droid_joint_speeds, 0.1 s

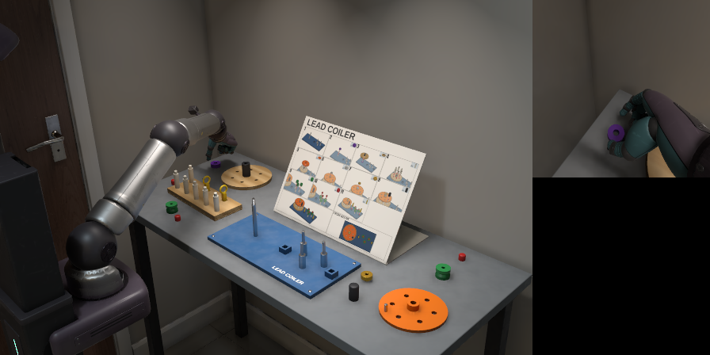R joints -16 64 26 43 -15 32 28, 740 406 848, -8 44 -89, 99 17 0, 32, tips 15 15 124, 15 79 125, 6 44 74, -10 40 66, -21 39 60. Torso joints 544. Base. Camera -463 -1225 1733, 59 68 -44, 74 -68 -5

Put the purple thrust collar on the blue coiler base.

[0.00, 0.14, -0.01, 0.00, -0.01, -0.13, -0.03, 0.67, 0.000, 0.000, 0.000, 0.000, 0.000, 0.000, 0.000, 0.000, 0.000, 0.000, 0.000, 0.000, 0.000, 0.000, 0.000, -0.001, 0.000, 0.000, 0.00]
